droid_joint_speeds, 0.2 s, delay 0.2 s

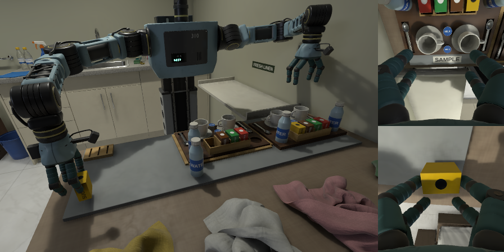R joints 80 59 -88 66 88 -82 2, 537 -448 83, 0 0 -100, 100 9 0, 46, tips 19 -31 131, 19 31 131, -19 25 130, -19 -25 131. L joints 125 87 -113 115 -84 100 -65, 390 397 223, 0 0 -100, -5 -100 0, 79, tips 19 48 131, 19 -47 132, -19 -48 131, -19 48 131. Torso joints 686. Base. Camera 984 -259 420, -86 25 -45, 30 95 -4

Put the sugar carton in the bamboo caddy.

[0.00, 0.00, 0.00, 0.00, 0.00, 0.00, 0.00, 0.72, 0.000, -0.006, 0.002, 0.000, 0.000, 0.000, 0.000, 0.000, 0.000, 0.000, 0.000, 0.000, 0.00, 0.00, 0.00, 0.00, 0.00, 0.00, 0.00, 0.29, 0.000, 0.000, 0.000, 0.000, 0.000, 0.000, 0.000, 0.000, 0.000, 0.000, 0.000, 0.000, 0.000, 0.000, 0.000, 0.00]
